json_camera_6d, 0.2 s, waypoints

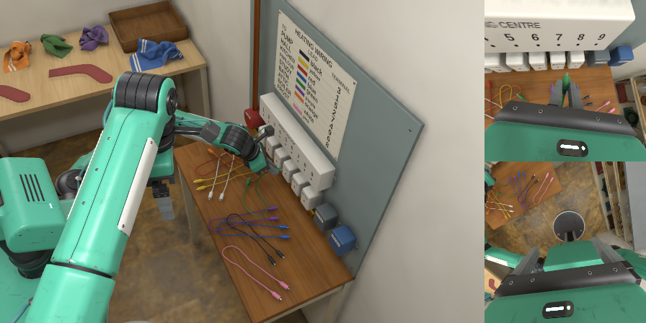R -139 47 734, 0 67 74, 16 73 -66, 110. L 105 26 1336, 61 44 66, 19 73 -66, 13. Base. Camera 2110, -1 -67 -74
{"right": {"position": [-0.139, 0.047, 0.734], "rotation": [0.987, -0.120, 0.104, 0.158, 0.732, -0.662], "gripper": 0.110}, "left": {"position": [0.105, 0.026, 1.336], "rotation": [0.770, -0.527, -0.359, 0.190, 0.728, -0.659], "gripper": 0.013}, "base": [0.000, 0.000, 0.000]}

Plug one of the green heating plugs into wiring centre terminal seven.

{"right": {"position": [-0.139, 0.047, 0.734], "rotation": [0.987, -0.120, 0.103, 0.158, 0.733, -0.662], "gripper": 0.110}, "left": {"position": [0.125, 0.023, 1.343], "rotation": [0.739, -0.613, -0.281, 0.340, 0.699, -0.629], "gripper": 0.000}, "base": [0.000, 0.000, 0.000]}
